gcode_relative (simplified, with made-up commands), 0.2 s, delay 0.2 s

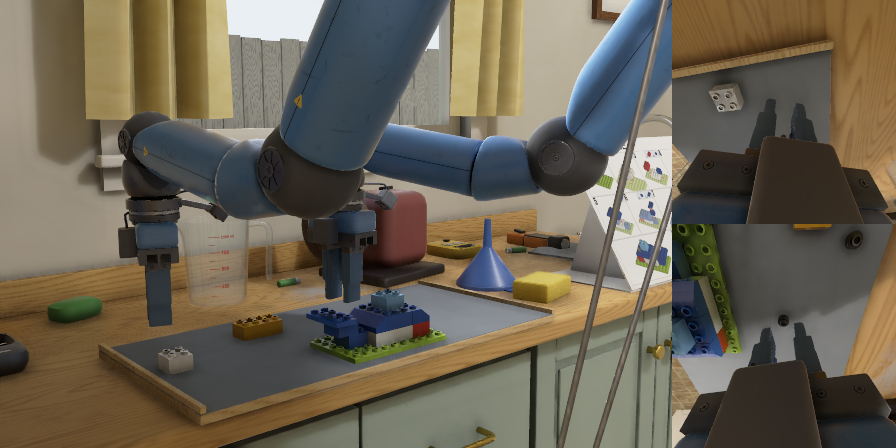R 560 -24 58, 0 0 -100, 99 17 0, 25. L 601 247 64, 0 0 -100, 94 -35 0, 21. Base. Camera -270 624 303, 79 -60 -14, -61 -79 -2

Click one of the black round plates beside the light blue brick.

T1 G91 G1 X-0.1 Y0.2 Z-14.4 A0.0 B0.0 C0.0 S13.3
